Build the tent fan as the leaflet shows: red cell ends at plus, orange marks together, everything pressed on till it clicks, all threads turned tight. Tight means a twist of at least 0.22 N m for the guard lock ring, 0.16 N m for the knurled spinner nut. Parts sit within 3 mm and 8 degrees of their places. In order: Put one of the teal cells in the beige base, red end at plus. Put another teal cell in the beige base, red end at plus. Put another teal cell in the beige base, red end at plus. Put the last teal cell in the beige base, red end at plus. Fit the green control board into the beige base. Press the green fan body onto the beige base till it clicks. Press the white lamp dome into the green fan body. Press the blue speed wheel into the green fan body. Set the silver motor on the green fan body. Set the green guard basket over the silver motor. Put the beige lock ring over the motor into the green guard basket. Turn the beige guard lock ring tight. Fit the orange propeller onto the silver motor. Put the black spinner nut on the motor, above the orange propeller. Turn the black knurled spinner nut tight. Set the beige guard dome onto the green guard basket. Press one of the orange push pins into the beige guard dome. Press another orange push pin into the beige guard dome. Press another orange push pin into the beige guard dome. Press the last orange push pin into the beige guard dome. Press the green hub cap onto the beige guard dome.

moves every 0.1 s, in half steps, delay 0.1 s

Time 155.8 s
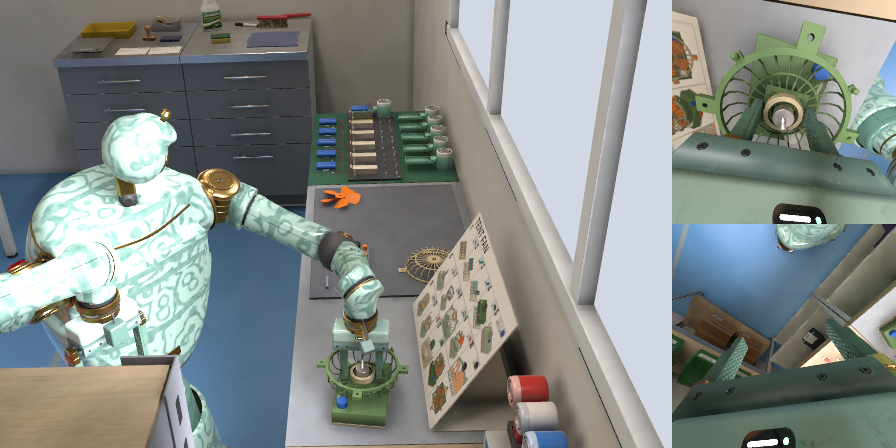C530 R399707492500600500563500578110e332667468 L505756541500600499400500508058e494723610

L499496502498414499500
L499496502498402499500
L499496502498398499500
L502498501500396500500
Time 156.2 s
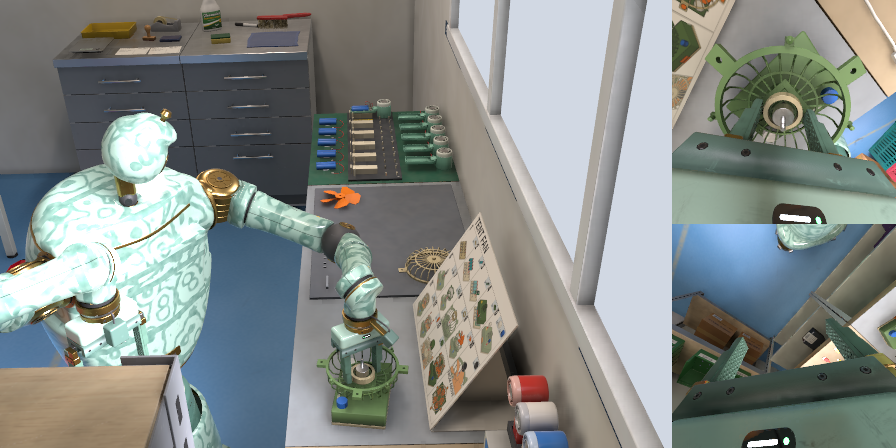C530 R399707492500600500563500578110e332667468 L505755541500600499416500446058e496718611

L500500500500398500500
L499498502498398499500
L499498502498398499500
L499498502498398499500
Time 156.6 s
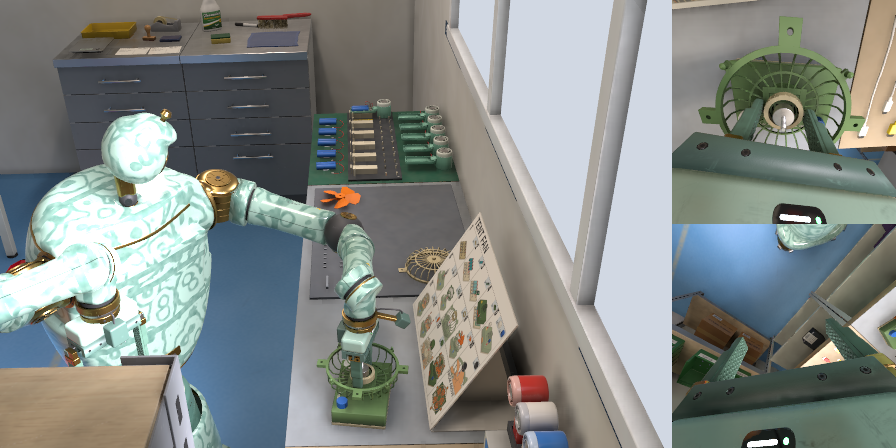C530 R399707492500600500563500578110e332667468 L505755541501600499478500402058e498713613

L499500502498398499500
L497498501497398501500
L499498502497398501500
L500498500500398500500
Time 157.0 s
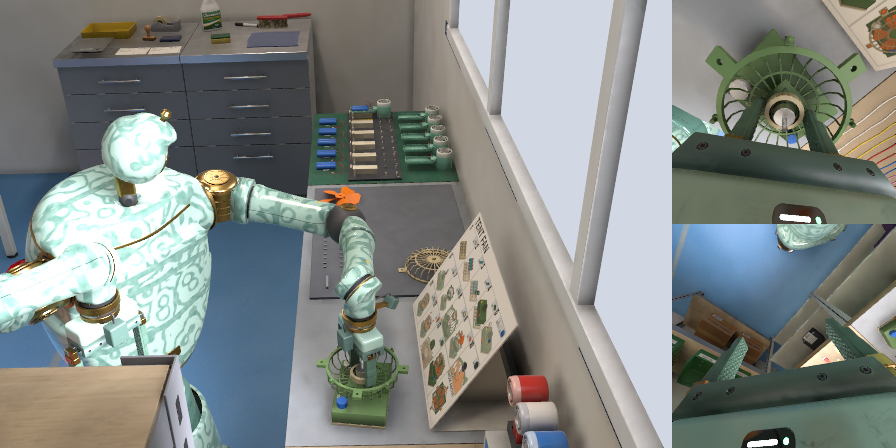C530 R399707492500600500563500578110e332667468 L505755541501600499552499415058e499707614

L500498500500398500500
L498498499498398499500
L499500502498398499500
L499500502500398500500
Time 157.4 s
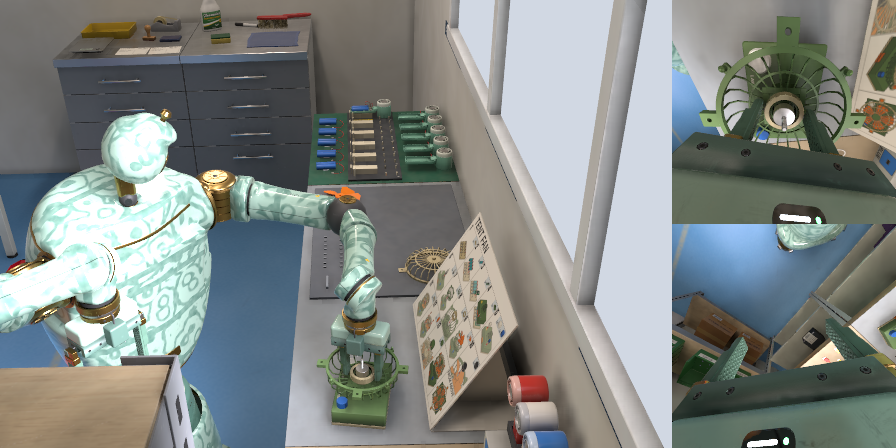C530 R399707492500600500563500578110e332667468 L505755541501600500597499475058e499702613

L499498502500398500500
L497498501498398499500
L497498501498398499500
L500498500498396499500
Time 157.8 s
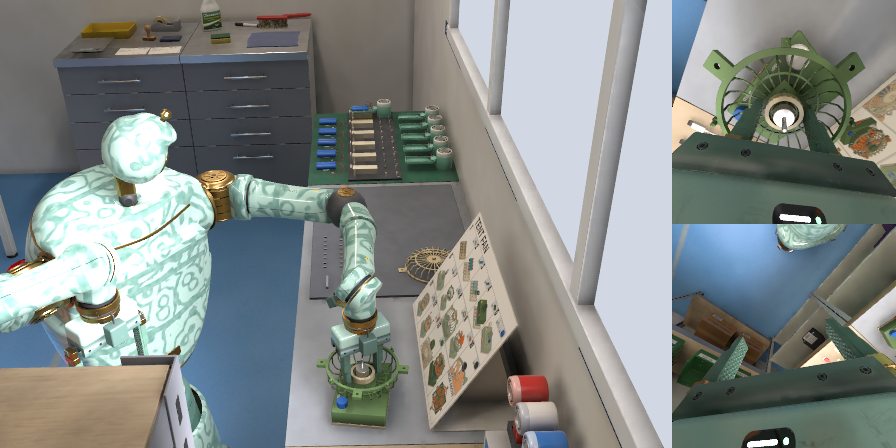C530 R399707492500600500563500578110e332667468 L505755541501600501587499549058e500697613

L500500500498398499500
L497500501497398501500
L497498501497398501500
L500498500500398500500
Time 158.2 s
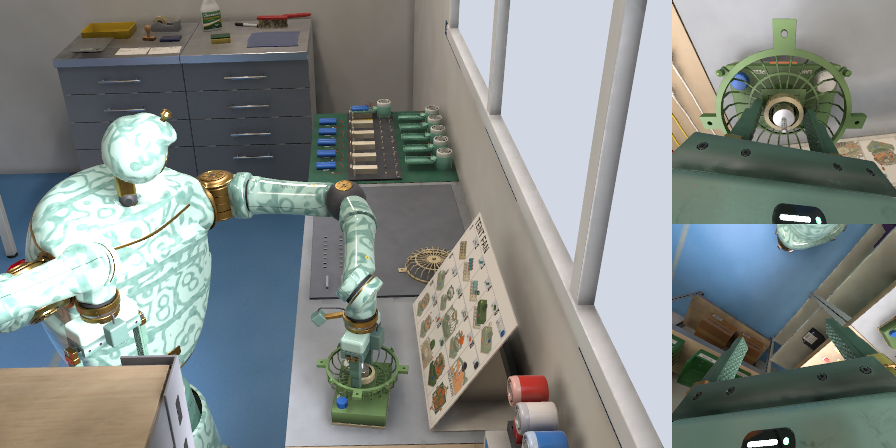C530 R399707492500600500563500578110e332667468 L505755541499600500528500596058e499692613

L500498500500398500500
L500498500498420499500
L500498500498462499500
hold
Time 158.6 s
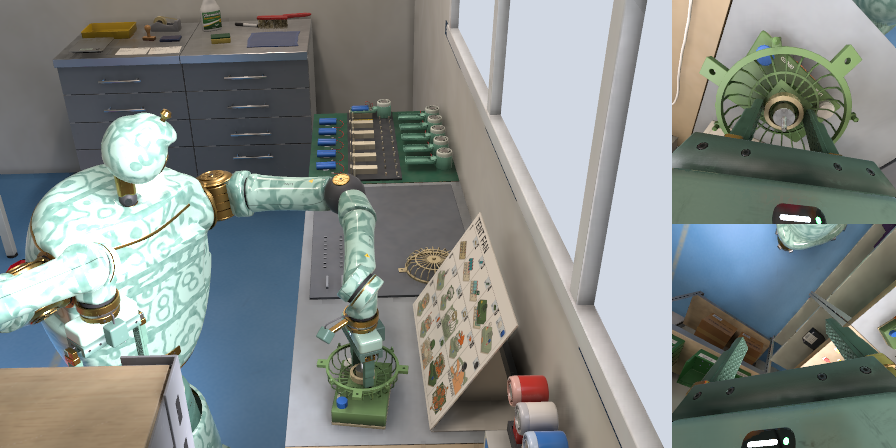C530 R399707492500600500563500578110e332667468 L505755541499600500465500594058e499687612

L497500501500500500500
hold
hold
L500498500500500500460
L500498500500500500460
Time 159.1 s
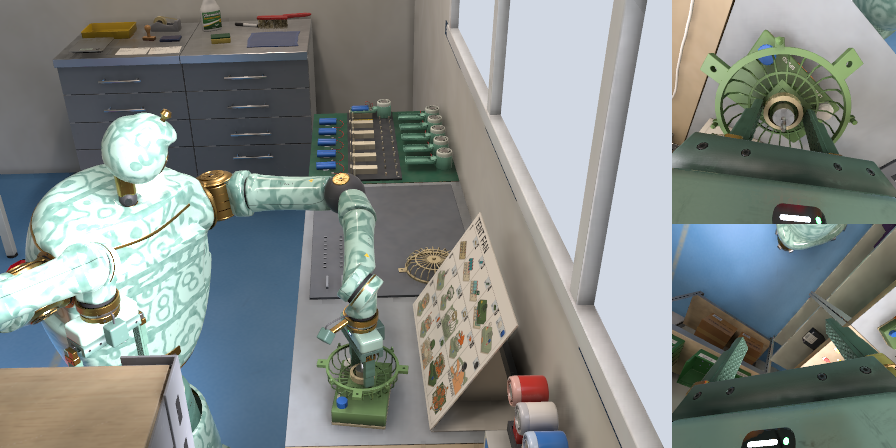C530 R399707492500600500563500578110e332667468 L505755541499600500464500593058e499687612

L500498500500500500460
L497498501500500500490
L497500501500514500490
L497500501500540500490
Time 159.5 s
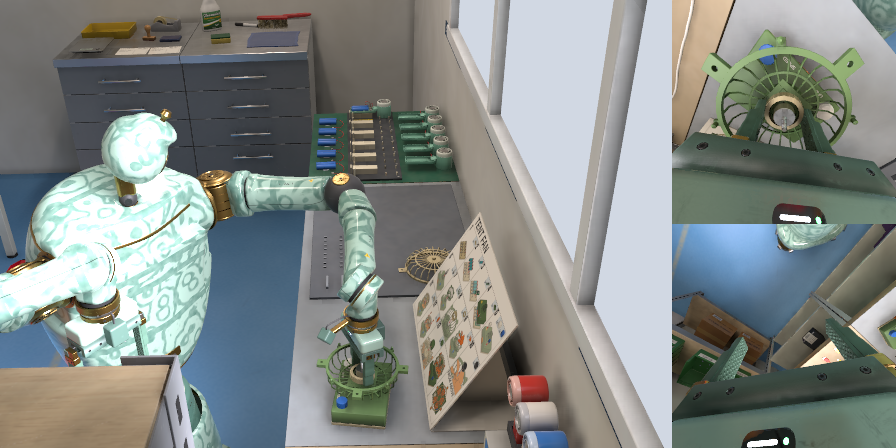C530 R399707492500600500563500578110e332667468 L505755541499600500463500593048e499687612

L497500501500566500500
L497502501502586501500
L497502501502598501500
L497502501502604501500
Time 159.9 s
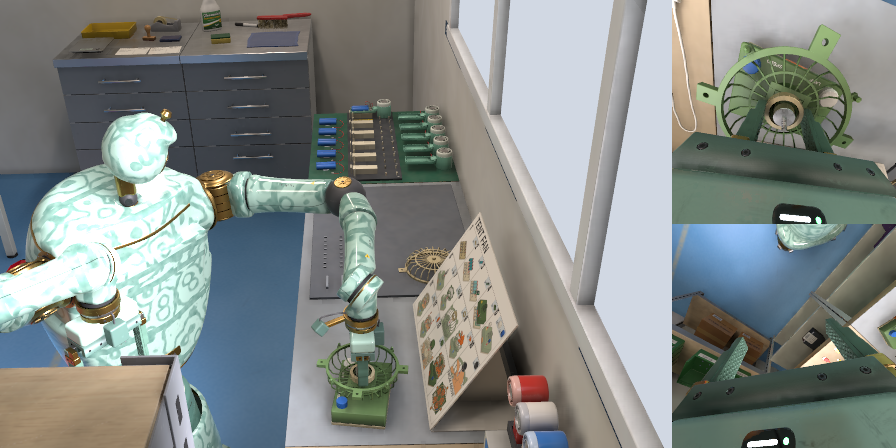C530 R399707492500600500563500578110e332667468 L505755541500600500507500600048e499690613

L497502501502604501500
L497502501502604501500
L497502501503604499500
L497502501503604499500
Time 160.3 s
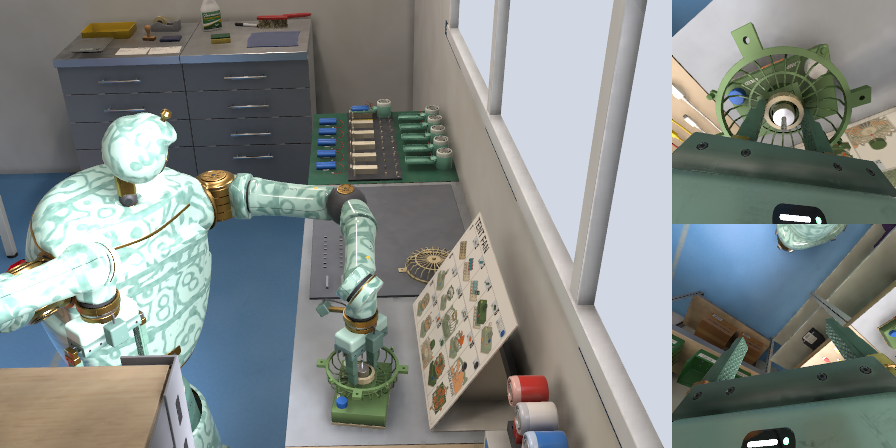C530 R399707492500600500563500578110e332667468 L505755541500600500574500567048e500696613

L497502501504604499500
L499502502503604499500
L499502502503604499500
L499502502503602499500
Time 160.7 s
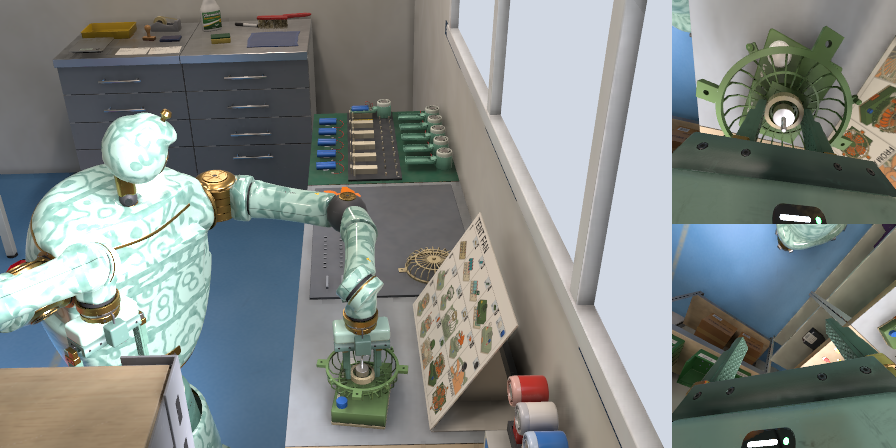C530 R399707492500600500563500578110e332667468 L505756541500600500600500496048e500701614

L497502501503604499500
L498502499501604498500
L498502499501604498500
L500502500501604498500
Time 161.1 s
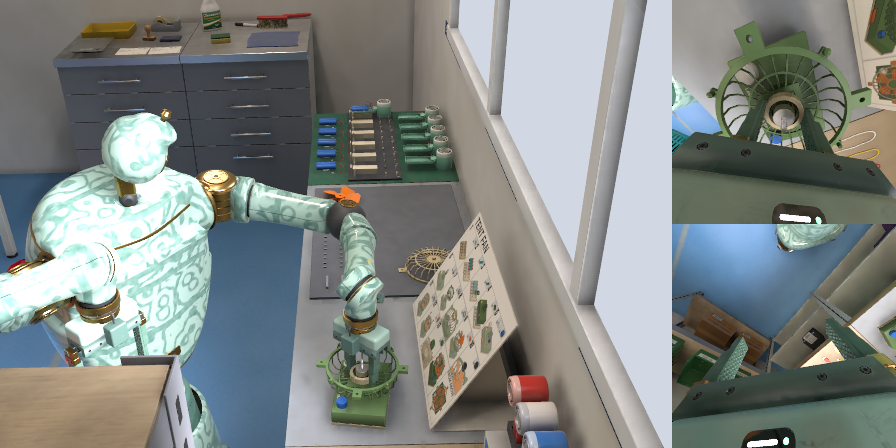C530 R399707492500600500563500578110e332667468 L505756541500600500569500428048e499706613

L500502500501604498500
L500502500501604498500
L498502499501604498500
L498502499501604498500e491532495
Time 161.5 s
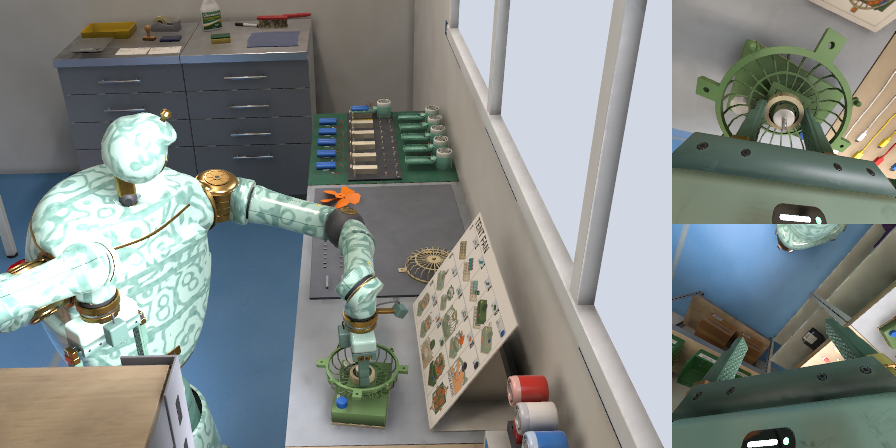C530 R399707492500600500563500578110e332667468 L505756541500600499499499400048e498710613

L498502499501604498500
L498502499502604501500
L498502499502604501500
L498502499503602499500
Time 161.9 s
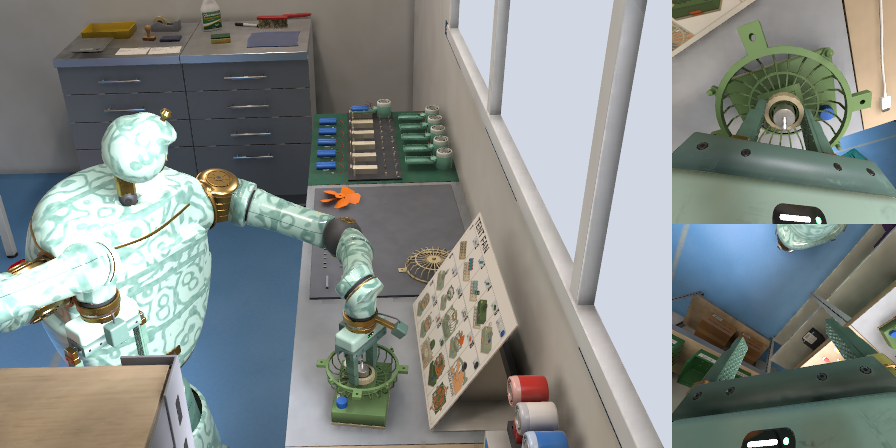C530 R399707492500600500563500578110e332667468 L505756541500600499430499429048e497716612

L498502499503604499500
L498502499503604499500
L498502499503580499500e489524488
L498502499501540498500
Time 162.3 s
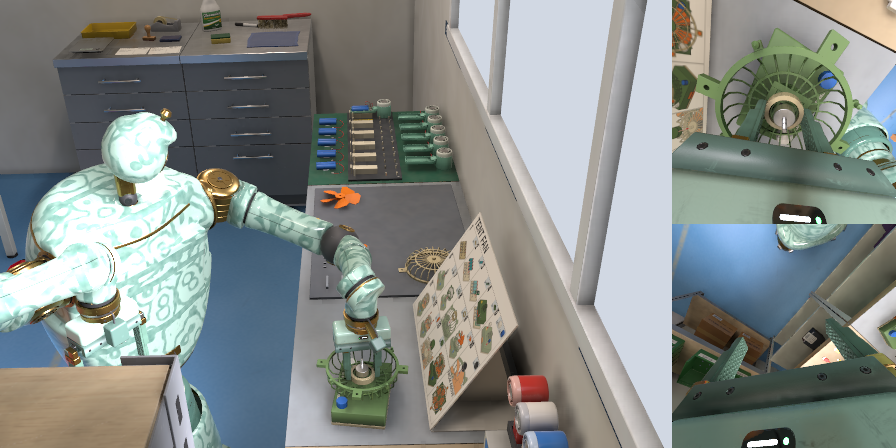C530 R399707492500600500563500578110e332667468 L505756541499600499400499498048e495720611

hold
hold
L498502499501500498510
hold
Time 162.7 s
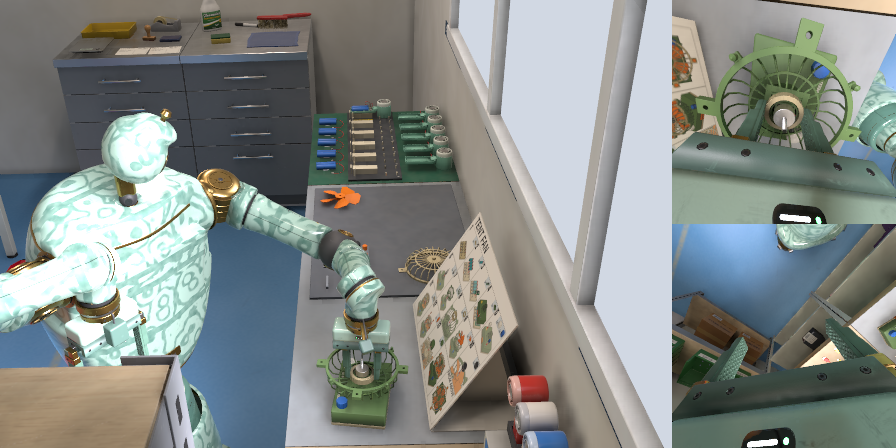C530 R399707492500600500563500578110e332667468 L505756541499600499401499515048e494722610

hold
L500498500
L500498500500496500500
L500498500500474500500
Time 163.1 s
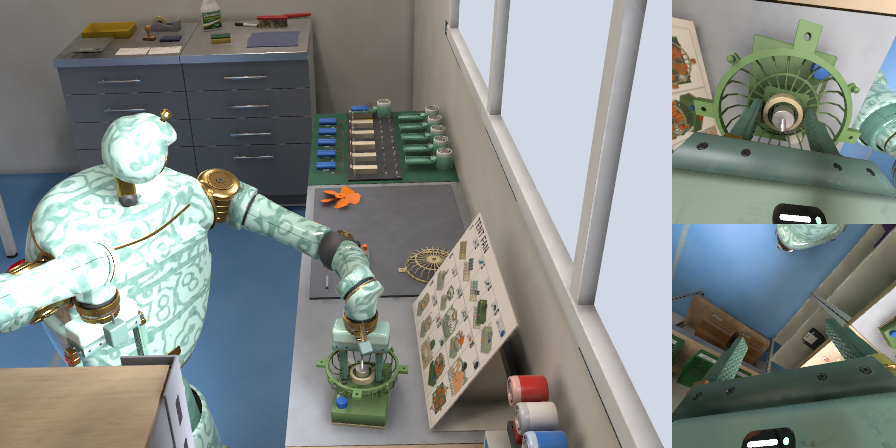C530 R399707492500600500563500578110e332667468 L505756541499600499401500515058e494723610

L499496502500448500500
L499496502498424499500
L499498502498406499500
L499498502498400499500
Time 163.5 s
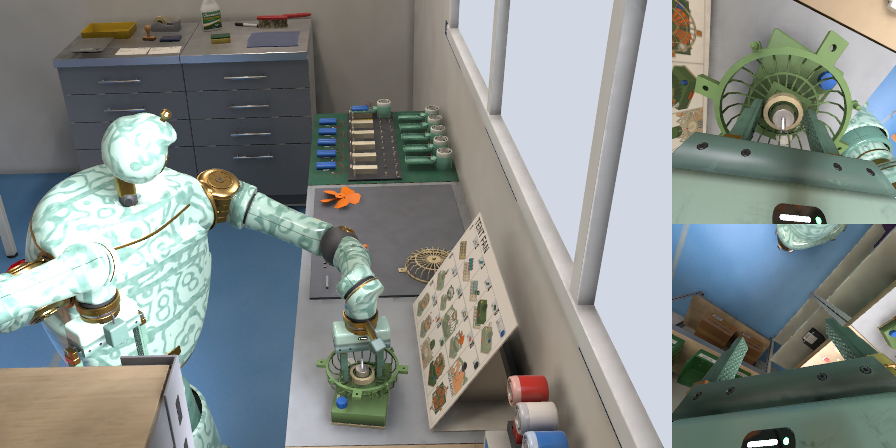C530 R399707492500600500563500578110e332667468 L505756541500600499402499480058e495720611

L502496501500398500500
L500498500500398500500
L499498502498398499500
L499498502498398499500
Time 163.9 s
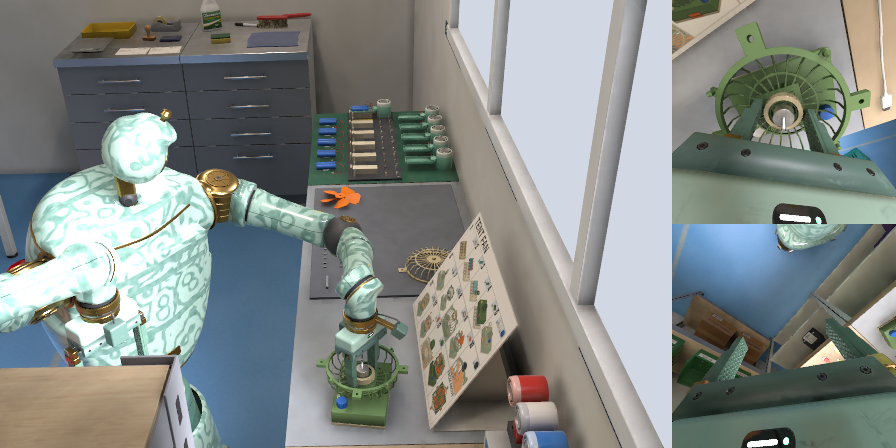C530 R399707492500600500563500578110e332667468 L505756541500600499443500418058e497714612

L499498502498398499500
L499500502500398500500
L499500502500398500500
L500498500498398499500
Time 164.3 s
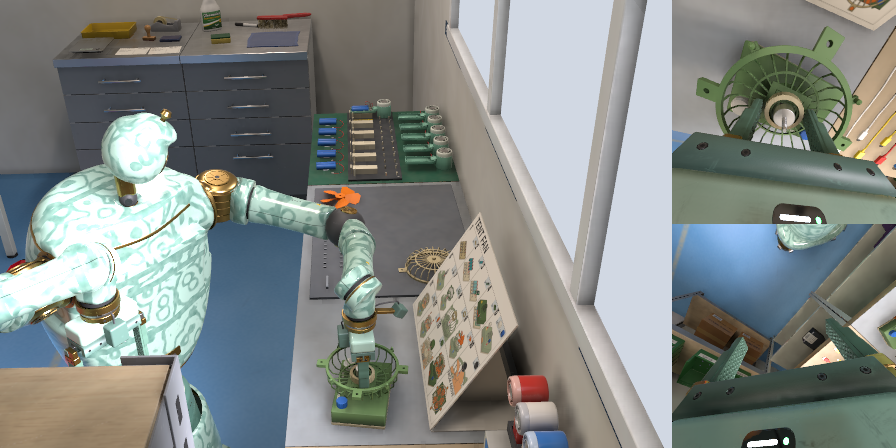C530 R399707492500600500563500578110e332667468 L505756541501600500516500401058e499709613

L499498502498398499500
L497498501498398499500
L498498499498398499500
L500500500497398501500
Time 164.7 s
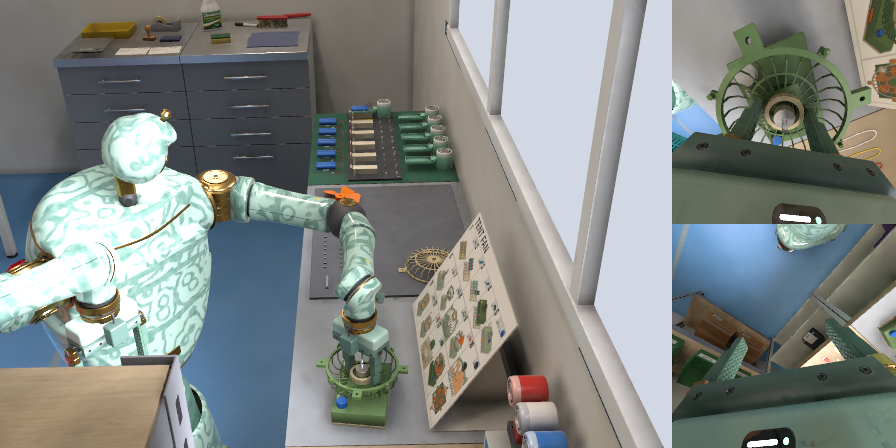C530 R399707492500600500563500578110e332667468 L505756541501600500580499440058e499703614

L499500502499396502500
L499498502500398500500
L497498501498398499500
L497498501498398499500
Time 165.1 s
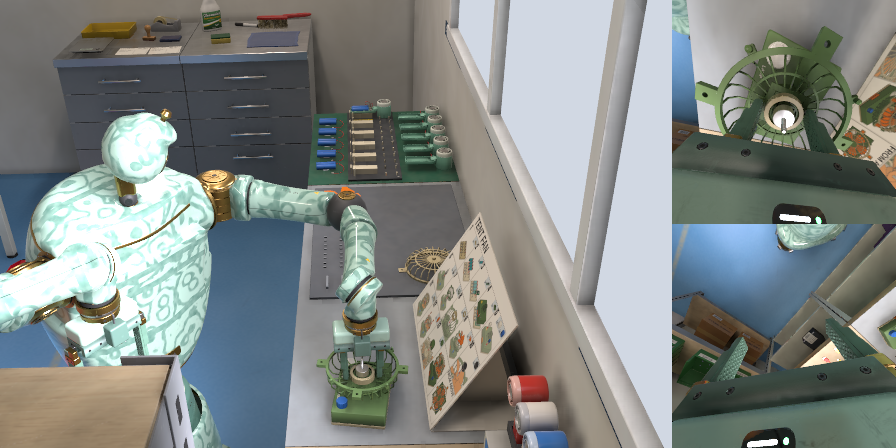C530 R399707492500600500563500578110e332667468 L505756541501600501599499513058e500698613

L499498502500398500500
L500498500500398500500
L498498499498398499500
L498498499498398499500
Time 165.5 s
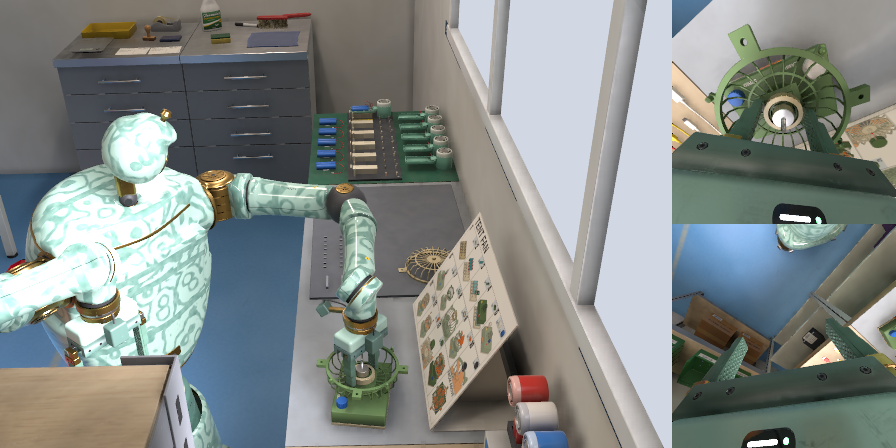C530 R399707492500600500563500578110e332667468 L505756541500600501562499579058e499693613

L500500500498398499500
L500500500498398499500
L500498500498404499500
L499498502500440500500
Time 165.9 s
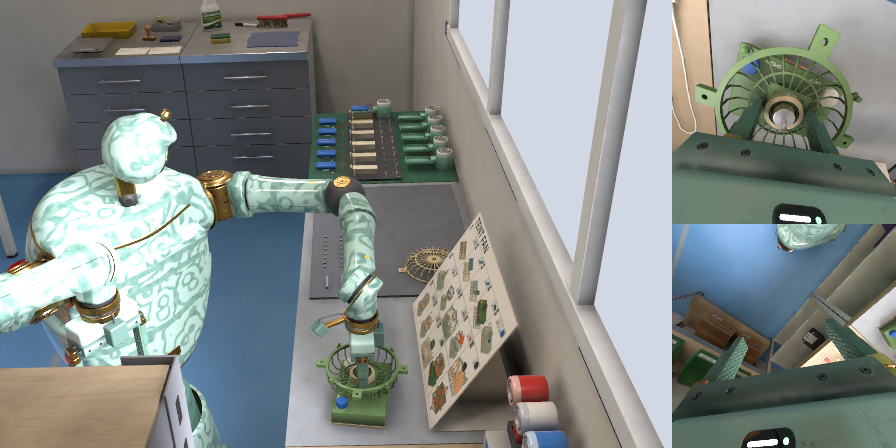C530 R399707492500600500563500578110e332667468 L505756541500600501490499599058e499689612

hold
L497500501500498500500
hold
L500498500
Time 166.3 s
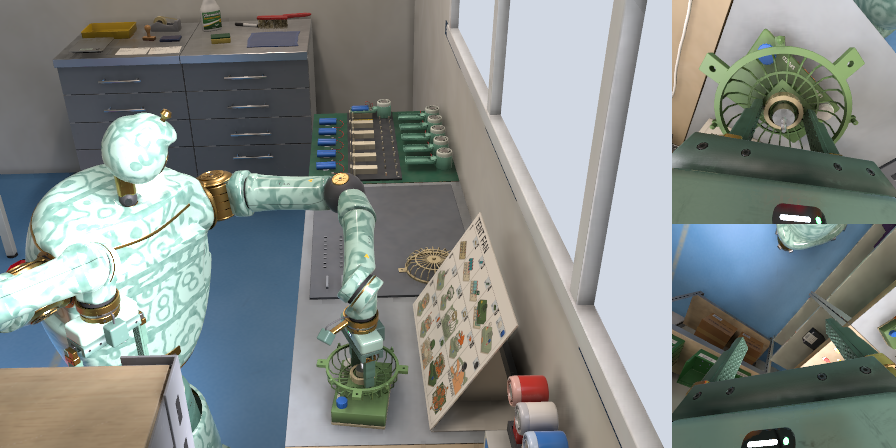C530 R399707492500600500563500578110e332667468 L505756541499600501464499593058e499687612

L500498500
L500498500500500500460
L499500502500500500460
L499500502500500500460
L497500501500500500490
